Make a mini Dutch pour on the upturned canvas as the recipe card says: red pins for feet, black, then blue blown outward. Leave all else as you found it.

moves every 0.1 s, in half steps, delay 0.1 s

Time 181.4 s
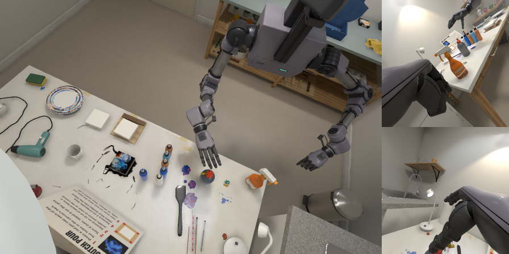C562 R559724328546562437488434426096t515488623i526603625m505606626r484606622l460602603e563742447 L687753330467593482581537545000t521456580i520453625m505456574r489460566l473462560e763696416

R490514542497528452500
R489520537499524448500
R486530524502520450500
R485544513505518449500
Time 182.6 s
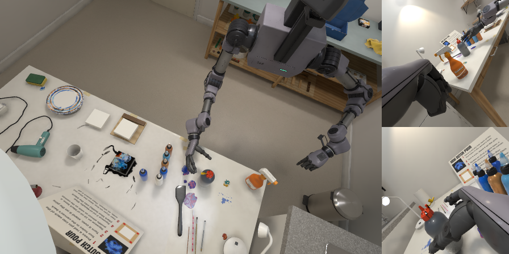C562 R550761326563525426424497435096t515488623i526603625m505606626r484606622l460602603e570744452 L687753330468593482581537545000t521456580i520453625m505456574r489460566l473462560e763696416

R495520491
hold
R499500502502500501500
hold
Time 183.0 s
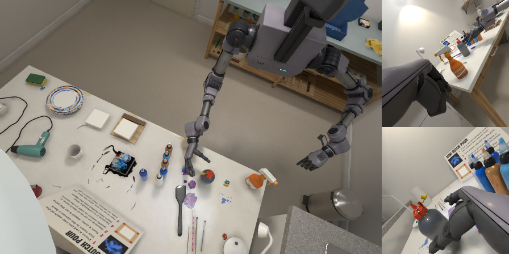C562 R549763325563526426424500435096t515488623i526603625m505606626r484606622l460602603e570743451 L687753330467593482581537545000t521456580i520453625m505456574r489460566l473462560e763696416

hold
hold
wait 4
R503504495
R509510487
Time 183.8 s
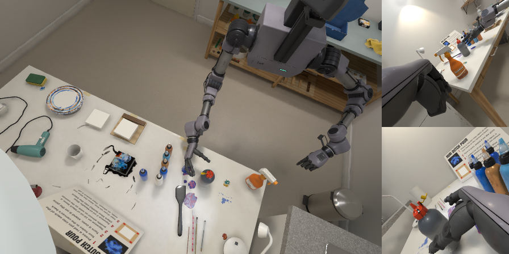C562 R549764324563526426424500435096t515488623i526603625m505606626r484606622l460602603e570743451 L687753330468593482581537545000t521456580i520453625m505456574r489460566l473462560e763696416

R519514476
R528514465
R534514459
R536512458
